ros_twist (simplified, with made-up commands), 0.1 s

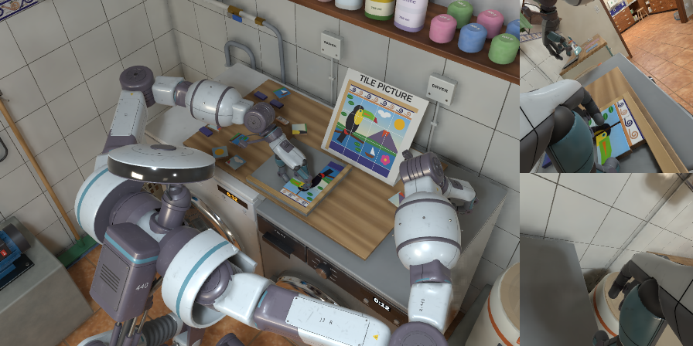R 703 -503 149, 1 -1 -100, 76 -65 1, 37, tips 23 18 142, 23 97 143, 9 54 93. L 597 -32 44, 1 -19 -98, -5 98 -19, 37, tips 23 -18 143, 23 -98 144, 8 -54 92. Base. Camera -247 -791 1314, 46 51 -73, 68 -73 -8

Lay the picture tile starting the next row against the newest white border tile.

right_twist: {linear: {x: 0.000, y: 0.000, z: 0.000}, angular: {x: 0.00, y: 0.00, z: 0.00}}
right_gripper: {position: 0.037}
right_thumb: {thumb_x: 0.000, thumb_y: 0.000, thumb_z: 0.000}
right_index: {index_x: 0.000, index_y: 0.000, index_z: 0.000}
right_middle: {middle_x: 0.000, middle_y: 0.000, middle_z: 0.000}
left_twist: {linear: {x: 0.003, y: -0.034, z: 0.010}, angular: {x: 0.00, y: 0.00, z: 0.00}}
left_gripper: {position: 0.037}
left_thumb: {thumb_x: 0.000, thumb_y: 0.000, thumb_z: 0.000}
left_index: {index_x: 0.000, index_y: 0.000, index_z: 0.000}
left_middle: {middle_x: 0.000, middle_y: 0.000, middle_z: 0.000}
cmd_vel: {linear: {x: 0.000, y: 0.000}, angular: {z: 0.00}}
